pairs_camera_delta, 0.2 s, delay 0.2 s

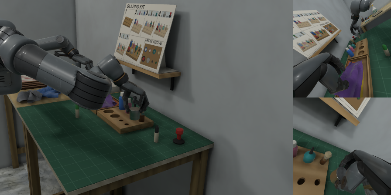R -50 49 1161, -3 95 32, 98 -2 17, 38, tips 17 18 123, 26 72 125, 6 73 125, -14 43 56. L -329 -113 1502, 20 95 23, -92 9 39, 28, tips 17 -24 123, 26 -69 125, 6 -69 124, -13 -40 66. Base. Camera 531, 5 -95 -32

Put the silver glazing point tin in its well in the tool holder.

R: position x=-49 y=-10 z=+35 rotation rx=-0.8 ry=+7.3 rz=+2.7 grip=-15 thumb thumb_x=+1 thumb_y=+10 thumb_z=-1 index index_x=+0 index_y=-5 index_z=-1 middle middle_x=+0 middle_y=-5 middle_z=-1 ring ring_x=+0 ring_y=-1 ring_z=+0 | L: grip=-1 thumb thumb_x=+0 thumb_y=+0 thumb_z=+0 index index_x=+0 index_y=+0 index_z=+0 middle middle_x=+0 middle_y=+0 middle_z=+0 ring ring_x=+0 ring_y=+0 ring_z=+0 | base forward=+0 left=+0 turn_left=+0.0
